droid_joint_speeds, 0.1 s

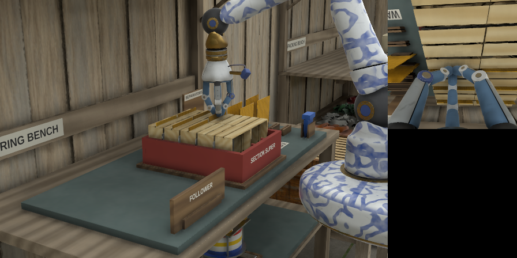R joints 21 18 32 101 -13 65 -41, 487 34 1015, -2 -4 -100, 54 84 -5, 0, tips 0 -7 147, 7 4 146, -8 5 147. Torso joints 506. Base. Camera -204 1318 1373, 50 -82 -27, -86 -51 -1

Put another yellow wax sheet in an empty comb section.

[0.00, 0.00, 0.00, 0.00, 0.00, 0.00, 0.00, 0.98, 0.000, -0.019, 0.006, 0.023, 0.021, 0.007, -0.024, 0.022, 0.008, 0.000, 0.000, 0.000, 0.00]
